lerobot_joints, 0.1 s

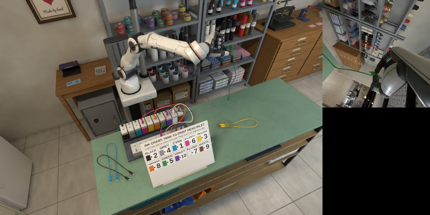R joints -25 30 55 37 116 156, 531 518 1434, 17 94 -31, -98 18 -1, 0, tips 24 52 155, 26 79 157, 9 64 89, -14 62 79, -32 59 72. Torso joints 584. Base. Camera 1254 -116 1960, -66 20 -73, 36 93 -7
{"j1.pos": -24.9, "j2.pos": 29.7, "j3.pos": 55.0, "j4.pos": 37.3, "j5.pos": 115.6, "j6.pos": 156.4, "grip.pos": 0, "thumb_x.pos": 24.0, "thumb_y.pos": 51.9, "thumb_z.pos": 155.0, "index_x.pos": 26.4, "index_y.pos": 78.6, "index_z.pos": 157.3, "middle_x.pos": 9.0, "middle_y.pos": 64.1, "middle_z.pos": 88.8, "ring_x.pos": -14.1, "ring_y.pos": 61.8, "ring_z.pos": 79.1, "little_x.pos": -31.5, "little_y.pos": 59.3, "little_z.pos": 71.8, "t1.pos": 584.4, "forward.pos": 0.0, "left.pos": 0.0, "turn_left.pos": 0.0}

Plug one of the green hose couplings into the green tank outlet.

{"j1.pos": -24.9, "j2.pos": 29.7, "j3.pos": 55.0, "j4.pos": 37.4, "j5.pos": 115.6, "j6.pos": 156.4, "grip.pos": 0, "thumb_x.pos": 26.6, "thumb_y.pos": 64.3, "thumb_z.pos": 148.8, "index_x.pos": 28.8, "index_y.pos": 66.7, "index_z.pos": 150.4, "middle_x.pos": 9.0, "middle_y.pos": 63.9, "middle_z.pos": 88.6, "ring_x.pos": -14.7, "ring_y.pos": 61.9, "ring_z.pos": 78.4, "little_x.pos": -31.0, "little_y.pos": 59.8, "little_z.pos": 71.2, "t1.pos": 584.5, "forward.pos": 0.0, "left.pos": 0.0, "turn_left.pos": 0.0}
